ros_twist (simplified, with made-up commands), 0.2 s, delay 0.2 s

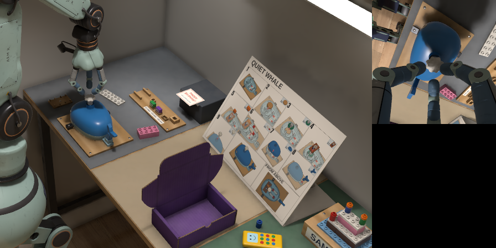R 263 90 147, 0 0 -100, 100 -1 0, 23, tips 0 -22 146, 16 9 145, -16 9 145. Base. Camera -413 -1255 1204, 49 62 -62, 81 -58 6

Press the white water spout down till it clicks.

twist: {linear: {x: -0.076, y: -0.023, z: 0.031}, angular: {x: 0.00, y: 0.00, z: 0.00}}
gripper: {position: 0.046}
thumb: {thumb_x: 0.000, thumb_y: 0.000, thumb_z: 0.000}
index: {index_x: 0.000, index_y: 0.000, index_z: 0.000}
middle: {middle_x: 0.000, middle_y: 0.000, middle_z: 0.000}
cmd_vel: {linear: {x: 0.000, y: 0.000}, angular: {z: 0.00}}
